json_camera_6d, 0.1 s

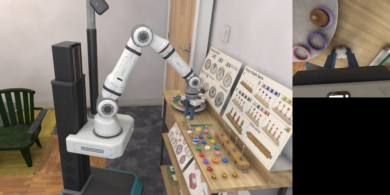R 249 111 1346, -2 91 41, 61 34 -72, 28. Base. Camera 655, 2 -91 -41
{"arm": {"position": [0.249, 0.111, 1.346], "rotation": [0.796, -0.229, 0.561, 0.605, 0.337, -0.721], "gripper": 0.028}, "base": [0.000, 0.000, 0.000]}

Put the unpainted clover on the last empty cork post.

{"arm": {"position": [0.248, 0.112, 1.345], "rotation": [0.796, -0.229, 0.561, 0.605, 0.336, -0.722], "gripper": 0.022}, "base": [0.000, 0.000, 0.000]}
